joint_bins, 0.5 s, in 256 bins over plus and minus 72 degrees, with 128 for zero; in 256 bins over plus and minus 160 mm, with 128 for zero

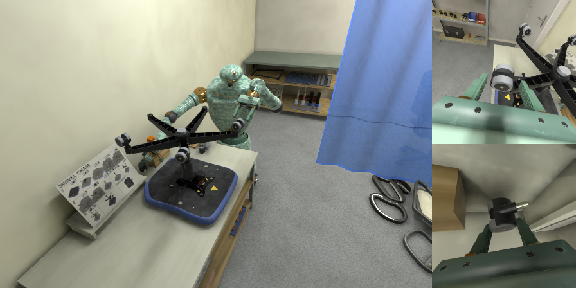R joints 89 42 -76 49 61 -95 -57, 694 -572 718, 14 -69 -71, 98 19 1, 52. L joints 119 20 -48 65 87 -91 41, 777 128 1160, 79 -35 -50, -41 -91 0, 68. Torso joints 129. Base. Camera 1868 200 1745, -81 -16 -57, -16 99 -5

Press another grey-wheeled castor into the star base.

130 130 130 132 130 122 129 99 128 128 128 128 128 128 128 158 128 128 128 128
